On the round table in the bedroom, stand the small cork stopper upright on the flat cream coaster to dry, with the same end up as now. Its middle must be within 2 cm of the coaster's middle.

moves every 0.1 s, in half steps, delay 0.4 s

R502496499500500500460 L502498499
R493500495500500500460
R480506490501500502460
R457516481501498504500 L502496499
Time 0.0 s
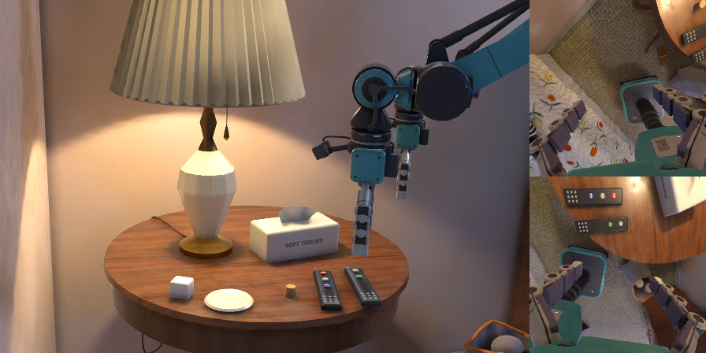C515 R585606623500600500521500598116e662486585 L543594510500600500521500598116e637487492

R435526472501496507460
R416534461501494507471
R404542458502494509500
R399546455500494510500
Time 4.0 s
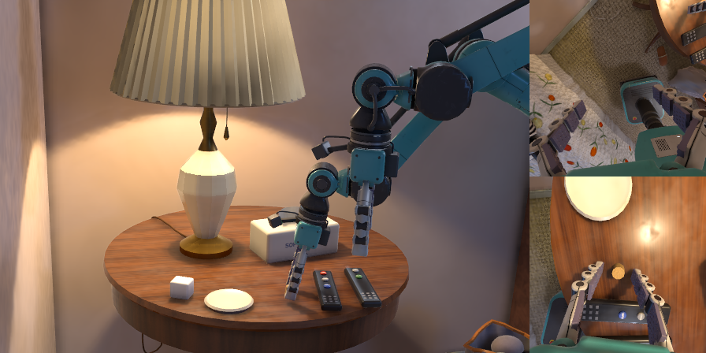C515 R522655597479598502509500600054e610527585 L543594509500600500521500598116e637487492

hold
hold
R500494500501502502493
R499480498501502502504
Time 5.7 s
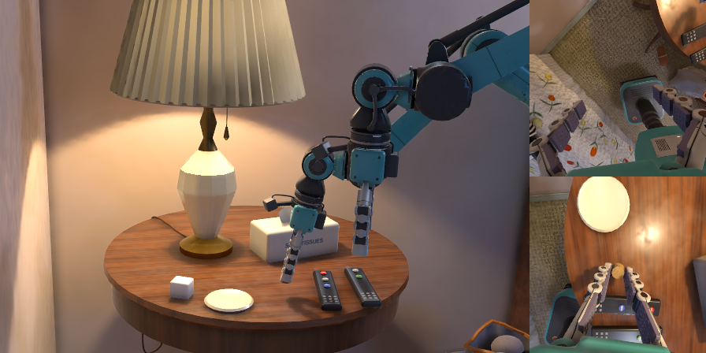C515 R519646596479598502509500600024e613522584 L543594509500600500521500598116e637487492

R395498460
R399506462
R411516468
R439524477
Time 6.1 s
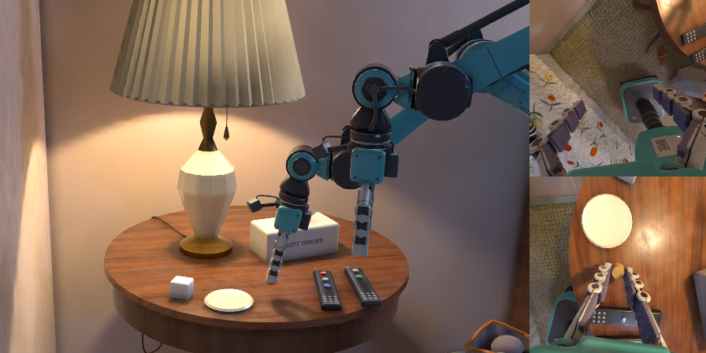C515 R509645593480598502509500600024e609527582 L543594509500600500521500598116e637487492

R463528486
R484526492
R493520498
hold
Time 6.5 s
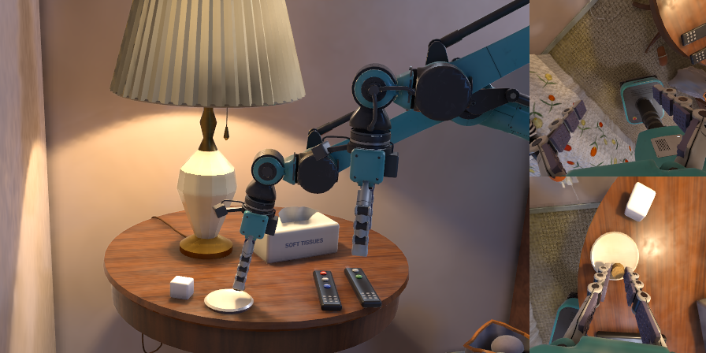C515 R492647587481598502509500600024e602543579 L543594509500600500521500598116e637487492

hold
hold
R503500500500500500530
hold
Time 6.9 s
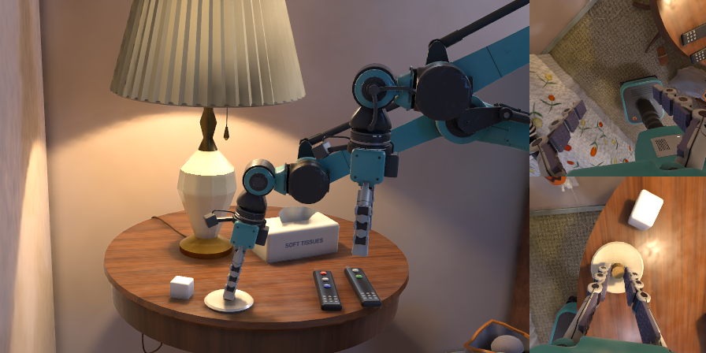C515 R488652586479598502509500600024e600552579 L543594509500600500521500598116e637487492

hold
hold
hold
hold
R503486500
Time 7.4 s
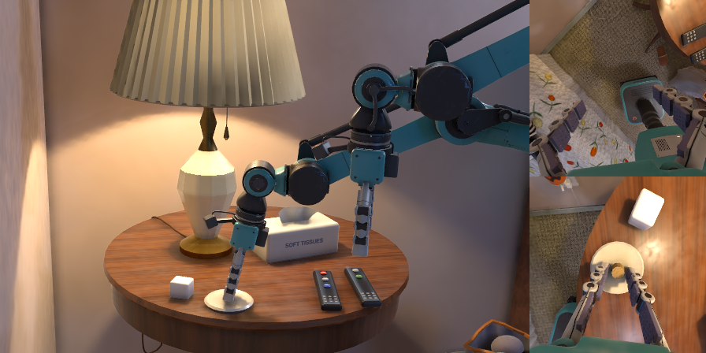C515 R488653586480598502509500600045e600553578 L543594509500600500521500598116e637487492

R503470500
R512446496
R524422489
R544410478
R565414469
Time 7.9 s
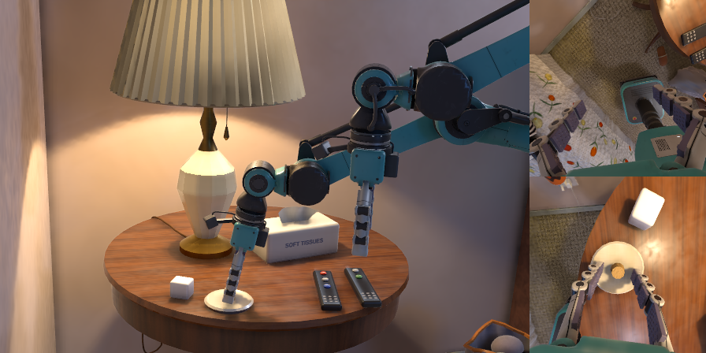C515 R488652586480598502509500600054e600552579 L543594509500600500521500598116e637487492

R572434466
R568456470
R550474479
R527488489
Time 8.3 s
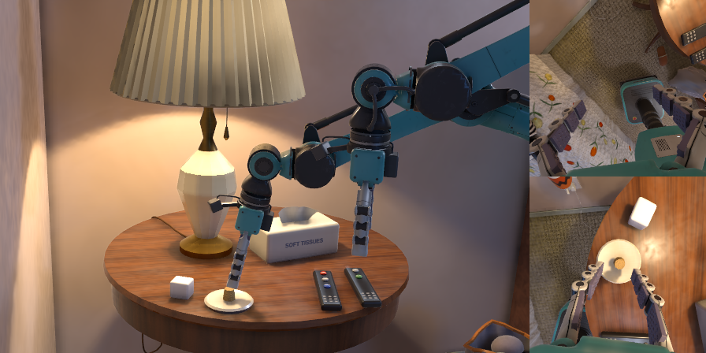C515 R491641584479598502509500600054e603540578 L543594509500600500521500598116e637487492

hold
hold
R501496502500500500500
R503496500
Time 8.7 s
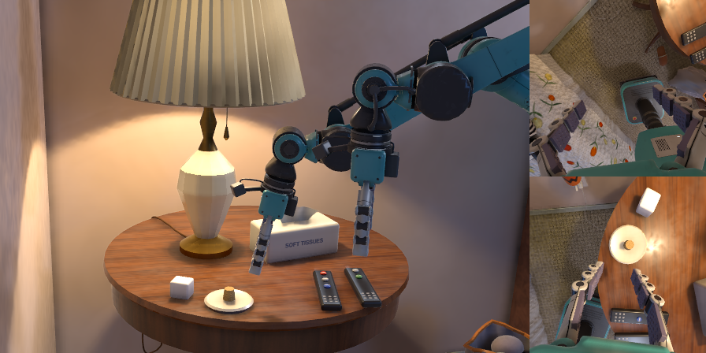C515 R503632579479598502509500600054e610525575 L543594509500600500521500598116e637487492

hold
hold
hold
hold
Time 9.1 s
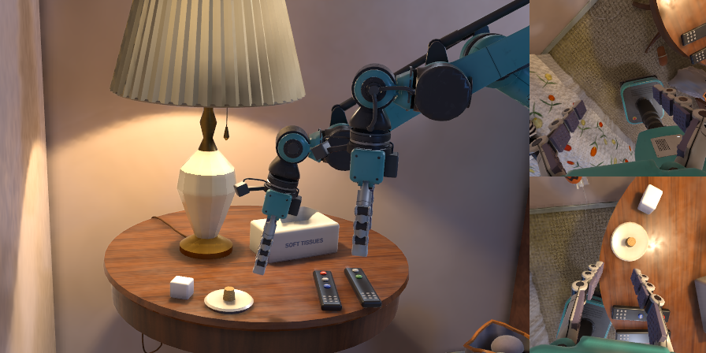C515 R504632578479598502509500600054e611524575 L543594509500600500521500598116e637487492

hold
hold
hold
hold
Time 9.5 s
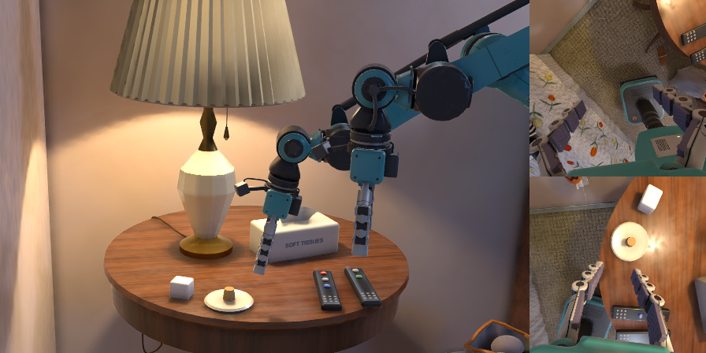C515 R504632578479598502509500600054e611524575 L543594509500600500521500598116e637487492

hold
hold
hold
hold
